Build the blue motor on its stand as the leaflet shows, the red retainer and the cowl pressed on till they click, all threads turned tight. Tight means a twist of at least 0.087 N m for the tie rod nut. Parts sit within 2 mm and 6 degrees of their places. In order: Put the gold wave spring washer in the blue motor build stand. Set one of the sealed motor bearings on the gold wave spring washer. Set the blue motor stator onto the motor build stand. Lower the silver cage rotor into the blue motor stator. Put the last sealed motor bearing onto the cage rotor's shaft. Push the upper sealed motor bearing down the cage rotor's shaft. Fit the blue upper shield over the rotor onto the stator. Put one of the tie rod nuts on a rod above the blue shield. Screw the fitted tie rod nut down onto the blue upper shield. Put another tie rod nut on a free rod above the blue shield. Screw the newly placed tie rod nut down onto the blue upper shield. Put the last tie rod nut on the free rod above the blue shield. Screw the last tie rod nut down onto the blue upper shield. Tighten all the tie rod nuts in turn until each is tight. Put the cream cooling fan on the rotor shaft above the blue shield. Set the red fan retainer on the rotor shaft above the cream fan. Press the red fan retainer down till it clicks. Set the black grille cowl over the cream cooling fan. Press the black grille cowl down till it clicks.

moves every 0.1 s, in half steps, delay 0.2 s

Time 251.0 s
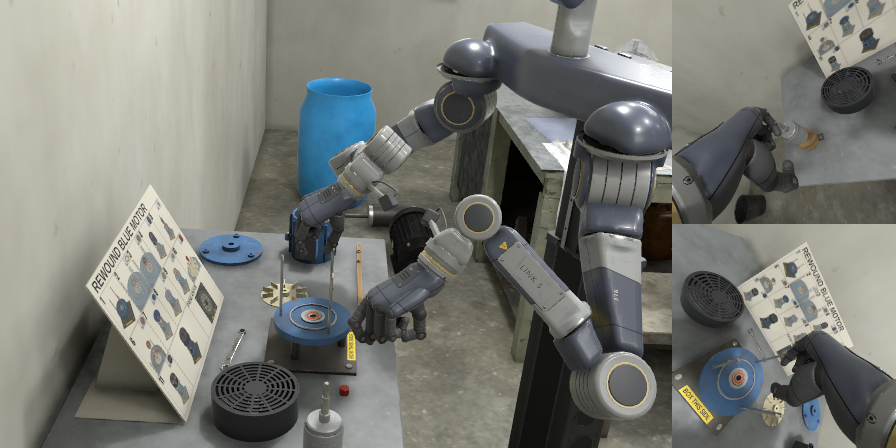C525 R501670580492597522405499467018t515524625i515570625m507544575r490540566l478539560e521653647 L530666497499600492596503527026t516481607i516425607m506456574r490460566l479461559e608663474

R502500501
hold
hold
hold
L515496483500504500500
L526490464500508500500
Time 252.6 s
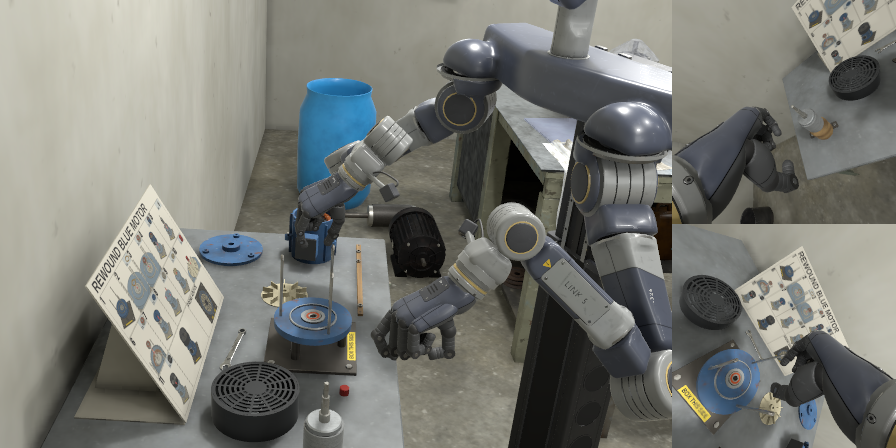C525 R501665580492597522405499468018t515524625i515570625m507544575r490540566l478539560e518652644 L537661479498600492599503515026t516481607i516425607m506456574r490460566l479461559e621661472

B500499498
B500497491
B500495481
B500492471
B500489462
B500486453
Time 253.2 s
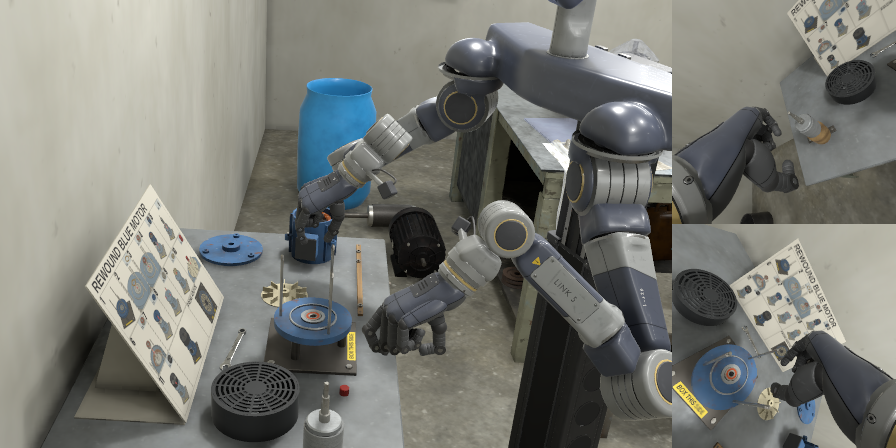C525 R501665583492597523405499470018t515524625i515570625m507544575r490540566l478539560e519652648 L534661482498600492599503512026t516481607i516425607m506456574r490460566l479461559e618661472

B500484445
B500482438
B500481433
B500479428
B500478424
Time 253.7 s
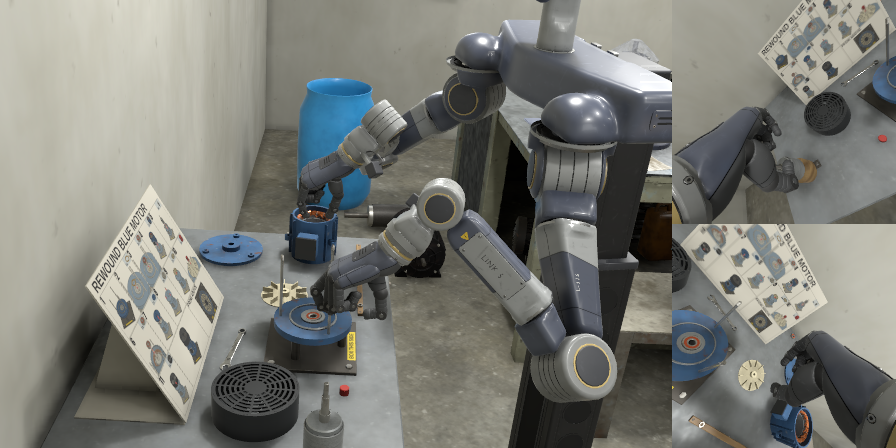C525 R501665615497597524400499491018t515524625i515570625m507544575r490540566l478539560e532652671 L513661509496600493599503491026t516481607i516425607m506456574r490460566l479461559e595661480

B500478422
B499478421
B499477421
B500478423
B500479426
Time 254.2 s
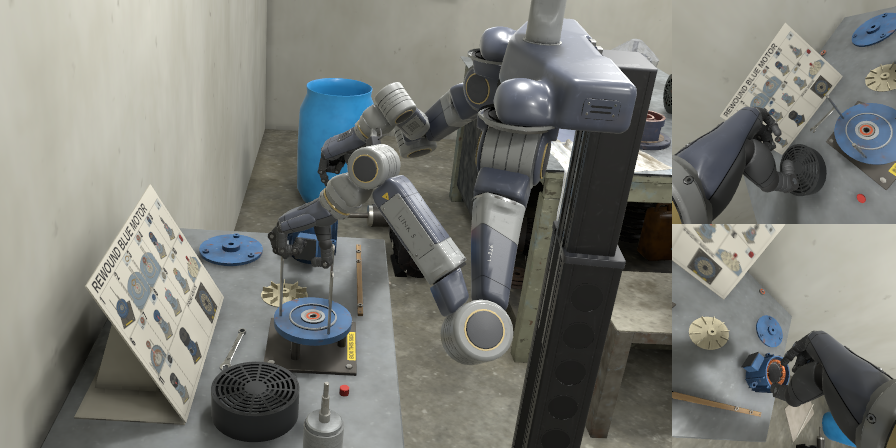C525 R513665657504597523402499521018t515524625i515570625m507544575r490540566l478539560e558652701 L493661552494600494592503462026t516481607i516425607m506456574r490460566l479461559e564661500

B500480430
B500481435
B500483441
B500485448
B500488457
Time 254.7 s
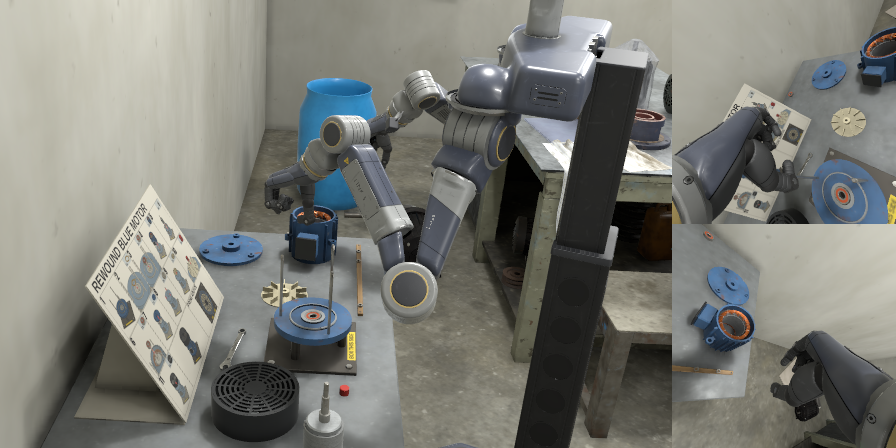C525 R535665691510597521411499546018t515524625i515570625m507544575r490540566l478539560e591652721 L487661595493600496579503438026t516481607i516425607m506456574r490460566l479461559e541661526

B500490466
B500493475
B500496485
hold
hold
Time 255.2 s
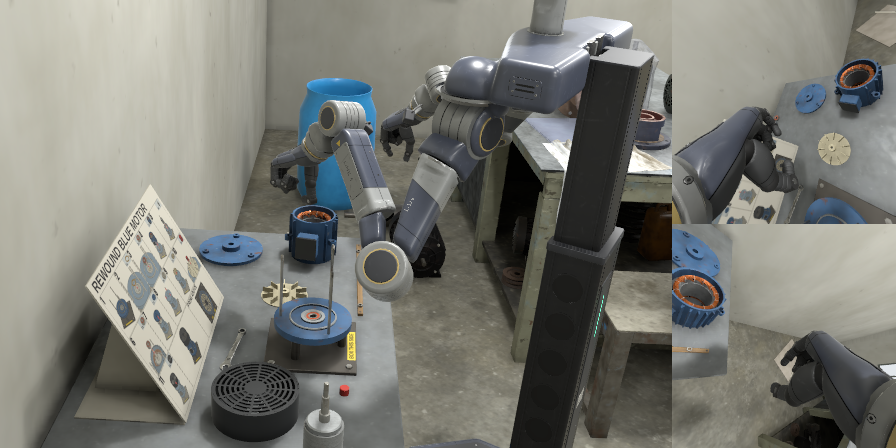C525 R549665705513597519419499558018t515524625i515570625m507544575r490540566l478539560e611652729 L489661617492600497570503428026t516481607i516425607m506456574r490460566l479461559e531661543

hold
hold
hold
hold
Lt500500501i500499503m500500501
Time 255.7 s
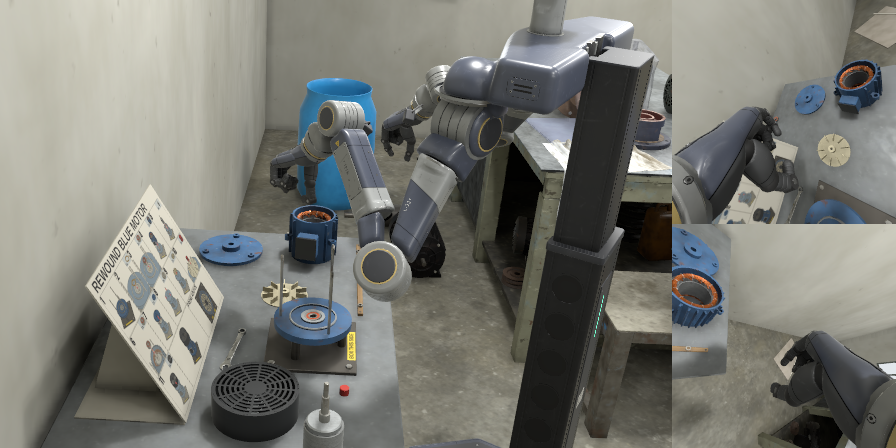C525 R549665705513597520419499558018t515524625i515570625m507544575r490540566l478539560e612652729 L489661617492600497569503428026t516481607i516425607m506456574r490460566l479461559e531661544

Lt501505509i500492511m499499513
Lt502515516i503481517m499483537
Lt501525515i503474513m499459547
Lt500524508i506482506m501447536
Li503490500m501458516
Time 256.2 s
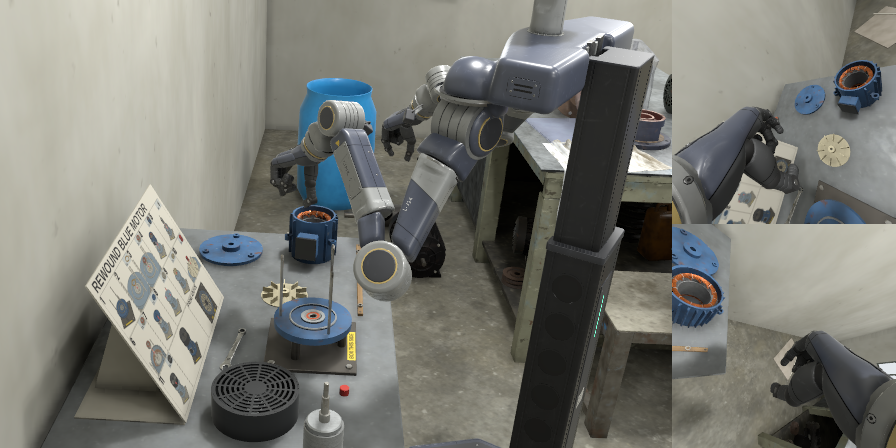C525 R549665705513597520419499558018t515524625i515570625m507544575r490540566l478539560e612652729 L489661617492600497569503428045t518491619i517410622m505451600r490460566l479461559e531661544

Lt498507499i504496499m501473502
Lt498503499m501486499
Li502500500m500492499
Lm500497500
hold
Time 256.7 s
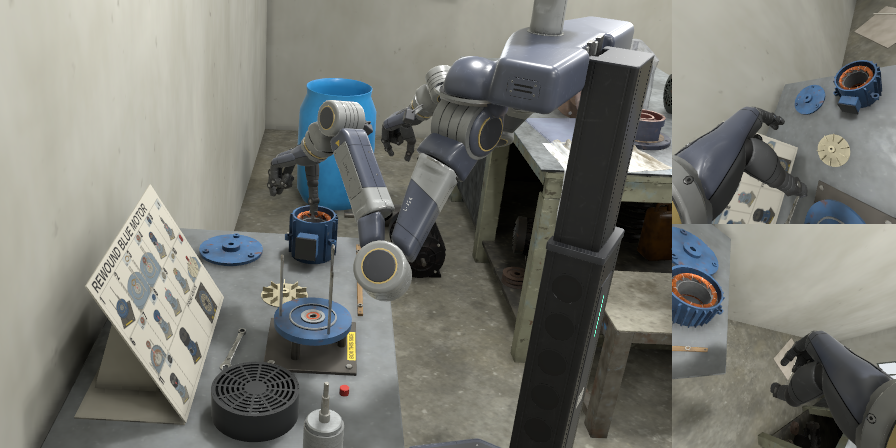C525 R549665705513597520419499558018t515524625i515570625m507544575r490540566l478539560e612652729 L489661618492600497569503428096t516511623i523396625m506397625r490460566l479461559e531661544

hold
Rt500497500i500504501m499500503
Rt500487501i502515502m499503519
Rt500474501i505526501m498524542
Rt500469498i504529498m499547546
Rt500476497i506522497m501558531
Ri505512497m502539509
Ri504504499m502521500
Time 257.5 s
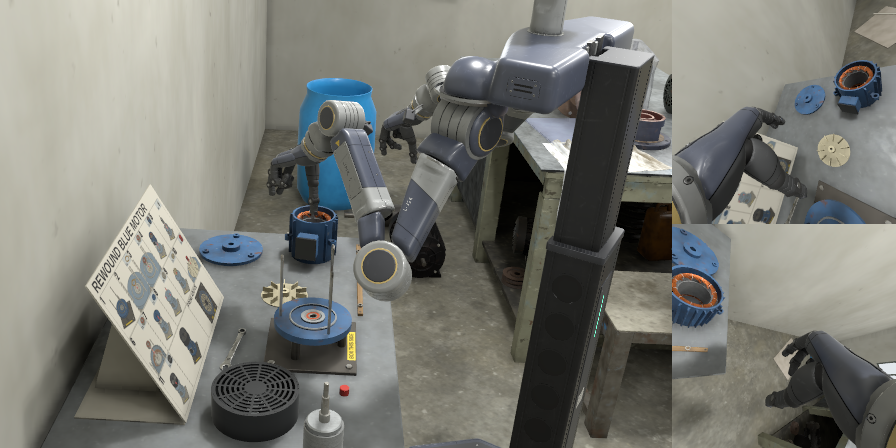C525 R549665705513597520419499558063t515501626i519594627m504563615r490540566l478539560e612652729 L489661617492600497569503428096t515512623i523396625m506394625r490460566l479461559e531661544

hold
Rm500504500
hold
hold
hold
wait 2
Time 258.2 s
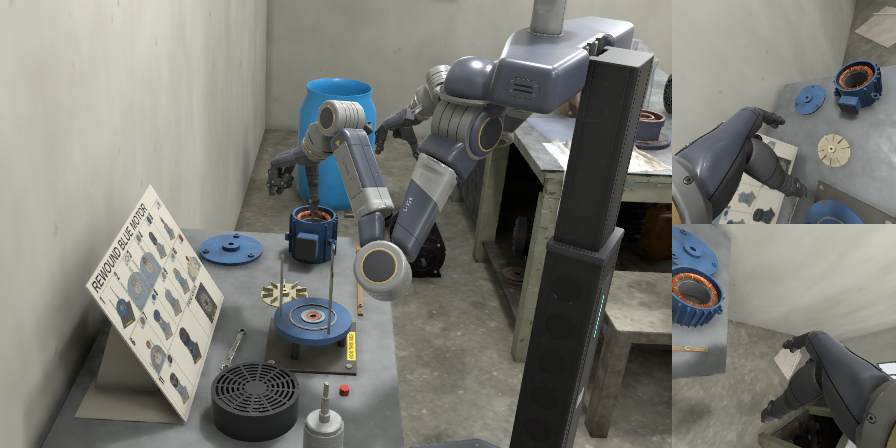C525 R549665705513597520419499558096t515488623i524603625m506606625r490540566l478539560e612652729 L489661617492600497569503428096t515512623i523396625m506394625r490460566l479461559e531661544

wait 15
Le492482481
Le484460460
Le482448452
Le483444455
Le483440457
Le482436459
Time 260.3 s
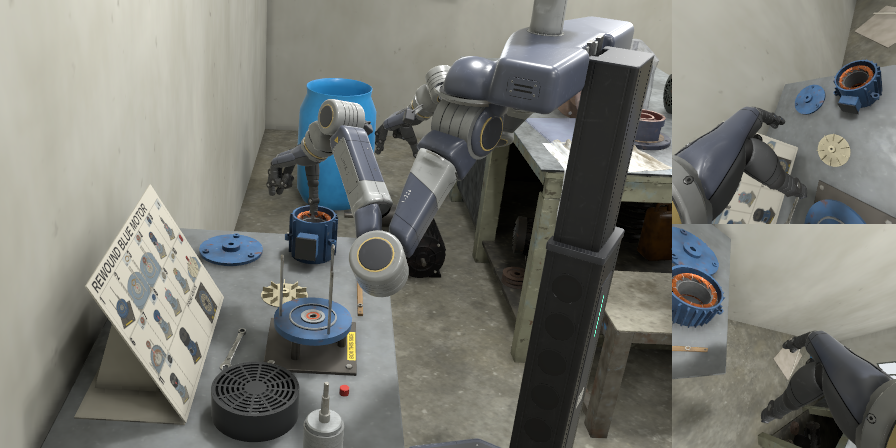C525 R549665705513597520419499558096t515488623i524603625m506606625r490540566l478539560e612652729 L489661617492600497569503428096t515512623i523396625m506394625r490460566l479461559e528654537

Le484436465
Le490456478
hold
hold
hold
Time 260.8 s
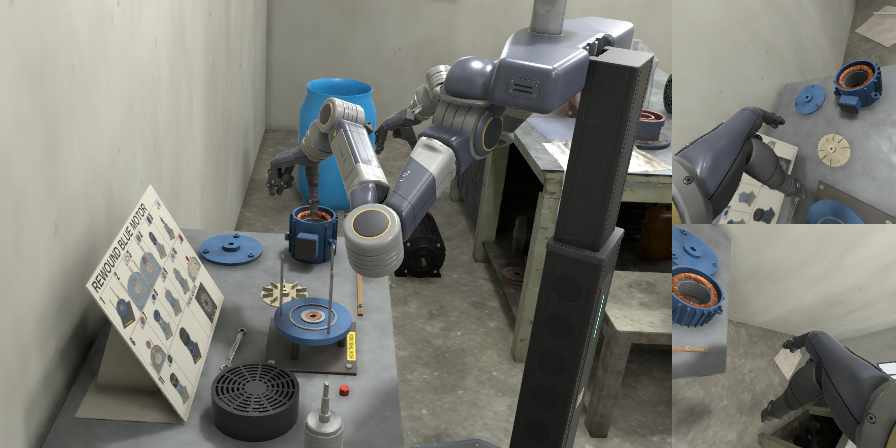C525 R549665705513597520419499558096t515488623i524603625m506606625r490540566l478539560e612652729 L489661617492600497569503428096t515512623i523396625m506394625r490460566l479461559e524638528

hold
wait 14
L499504521496500495500t500496501i500501500m500502500
L498512546492498490500t500485501i500510500m500510500
L497520568489494487500t500483501i500511500m500512500
L493524582487492483500t500486500m500512500
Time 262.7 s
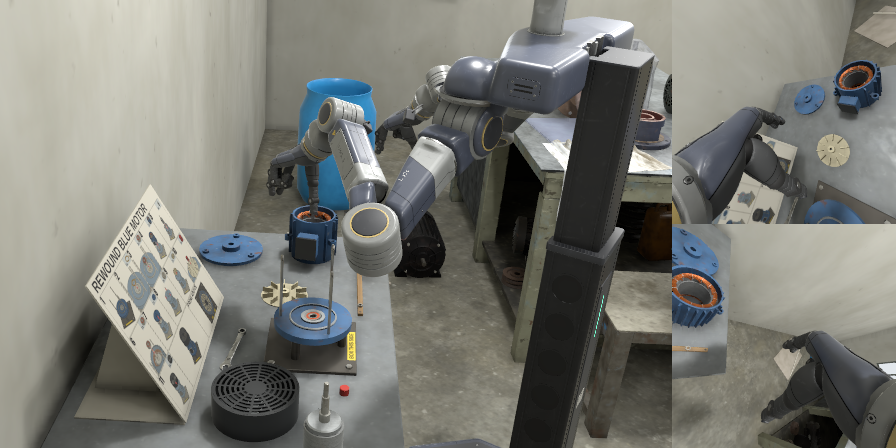C525 R549665705513597520419499558096t515488623i524603625m506606625r490540566l478539560e612652729 L489661619494600496569501428096t515511623i523397625m506394625r490460566l479461559e522637529

L495528590487490483500t500487500i501509499m500512500e421480609
L497528594489486484500t500487500i501512500m500512500
L500528593489486484500t500492500i500513500m500512500
L502528594489486484500t500495500i500506500m500511500
L502530594490486485500t500498500i500505500m500505500
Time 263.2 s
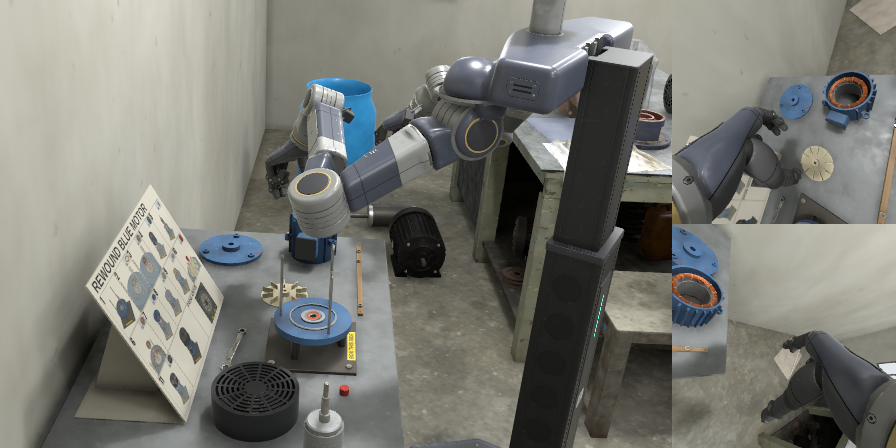C525 R549665705513597520419499558096t515488623i524603625m506606625r490540566l478539560e612652729 L487669641510598485574482435060t515489624i524414625m506413625r490460566l479461559e501633555

L503532593492486486500t500501500i500501500m501500500e488490607
L504532591493486484500t500496500i500503500m500501500r500500499l500500499
L503534588491486483500t500499500m500502500r500500501l500500501
L504538584491486480500t500497500r501500500l500499500
L503540576493488480500t499500500r500500501l500500501
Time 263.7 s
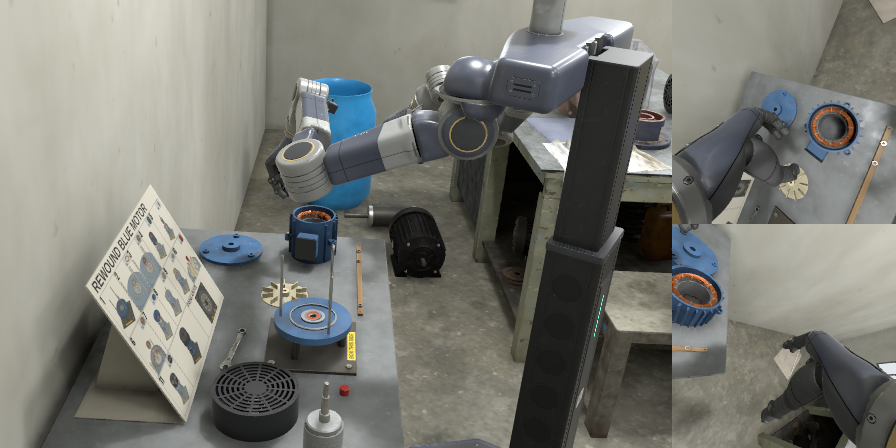C525 R549665705513597520419499558096t515488623i524603625m506606625r490540566l478539560e612652729 L488677667529593478578464448048t515484624i524422625m507421625r490460565l479461559e495631586

L500540554492490481500
L499534532493492484500t500501500
L500518512499494490500
L500504500501498498500
hold
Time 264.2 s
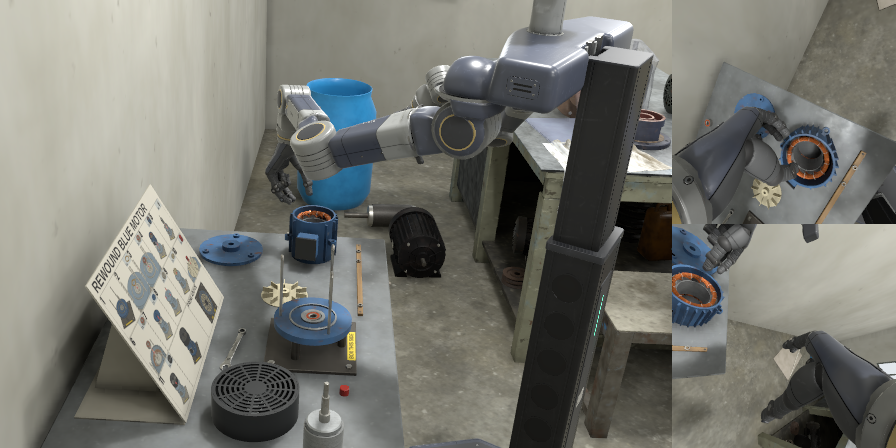C525 R549665706513597520419499558096t515488623i524603625m506606625r490540566l478539560e612652729 L489688685548584474574445460044t515482624i524424625m506423625r490460566l478461560e501631610

hold
L501500498500500500500
L501500498
L502508497
L500524496
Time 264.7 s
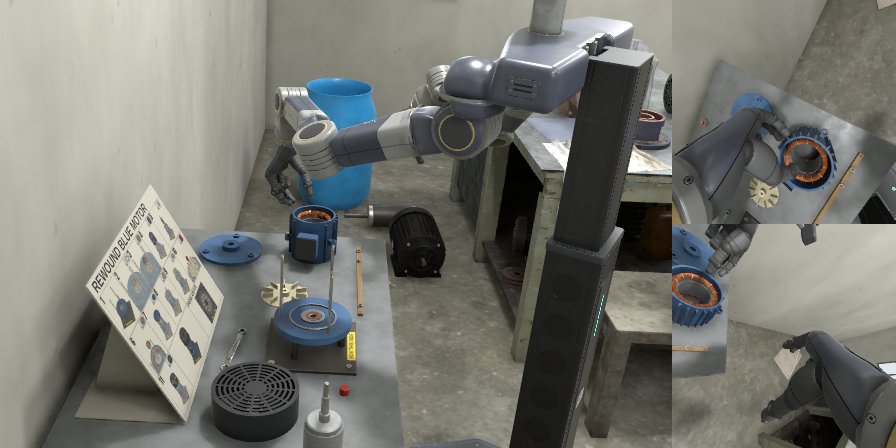C525 R549665705513597520419499558096t515488623i524603625m506606625r490540566l478539560e612652729 L489688685549583474573445461044t515483624i524424625m506423625r490460566l478461560e502631611

L499540495
L500550496e509514505
L501550498500500500500e509512508
L501544498
L502530497
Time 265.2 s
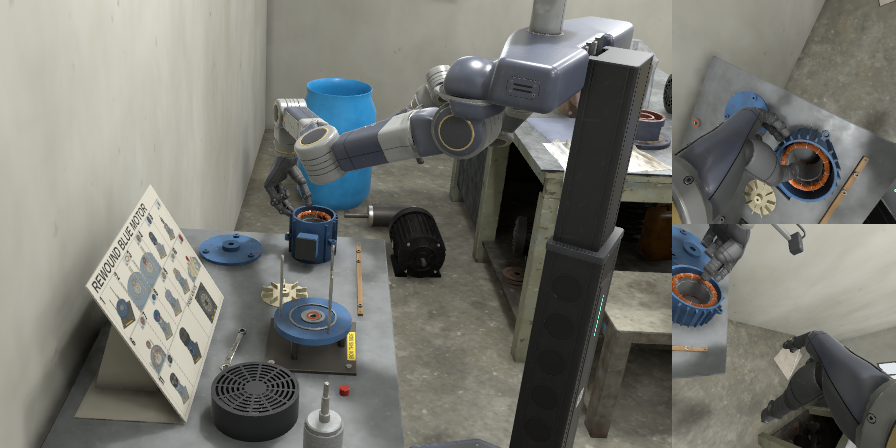C525 R549665705513597520419499558096t515488623i524603625m506606625r490540566l478539560e612652729 L489696685549583474573444461044t515483624i524424625m506423625r490460566l478461560e503634611

hold
hold
hold
hold
L501502498t500496500i500504500m500504500
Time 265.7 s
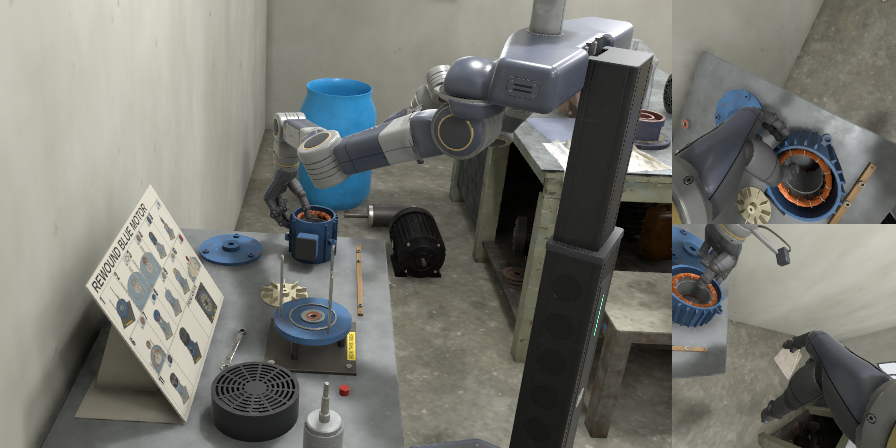C525 R549665705513597520419499558096t515488623i524603625m506606625r490540566l478539560e612652729 L489703685549583474573444461044t515483624i524424625m506423625r490460566l478461560e504636612

L501504498t500488500i500512500m500512500
Li500512500m500512500
Lt500489500i500512500m500512500
Lt500502500i500498499m500505500
Lm500506500
Lt501489497i499510497m500505497r500500499l501500499
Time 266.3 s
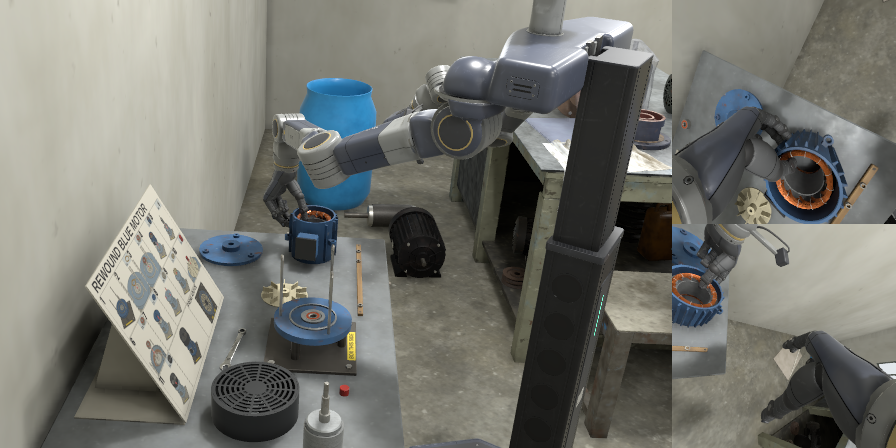C525 R549665705513597520419499558096t515488623i524603625m506606625r490540566l478539560e612652729 L488704685549583474573444461027t515475625i524431626m506435626r490460566l478461560e505636612

Lt503469489i498521495m499515493r500500497l501500498
Lt503469489l501500497
Lt503469489m499515493r500500497
Li497520494r500500497l500500497
Lt503469489i497521494m499516493r500500497
